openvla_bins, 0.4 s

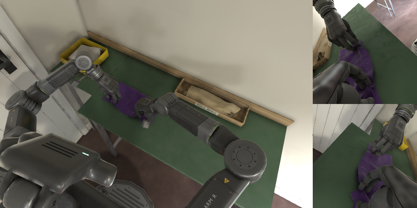R -58 59 848, -3 53 85, -79 -53 31, 23, tips 15 29 124, 25 65 126, 7 68 126, -10 40 63, -21 40 57. L -222 -30 896, -5 52 86, -91 -37 18, 25, tips 15 -27 125, 25 -66 126, 6 -68 125, -10 -41 63, -21 -39 57. Base. Camera 775, 4 -52 -85

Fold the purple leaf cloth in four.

132 130 127 129 126 126 97 128 128 128 127 130 128 128 128 128 128 128 128 128 128 128 124 126 129 127 129 128 98 128 128 128 128 127 128 128 128 128 128 128 130 128 128 129 128 128 128
